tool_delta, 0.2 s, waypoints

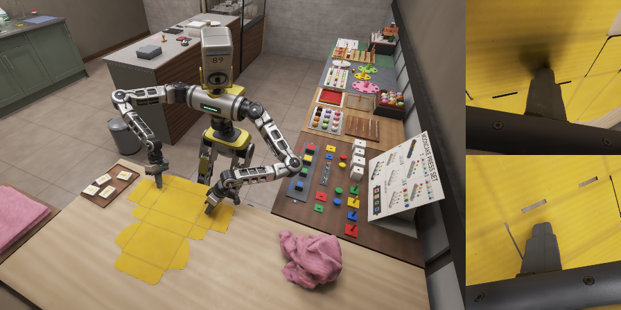R -365 912 733, 6 87 -49, -47 -41 -78, 0. L -114 912 587, -46 87 -18, -41 -39 -83, 0. Base. Camera 1780, 0 69 72, 100 0 0

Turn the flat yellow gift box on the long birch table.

R499473492502499501500 L500490501502501499500 B500500500
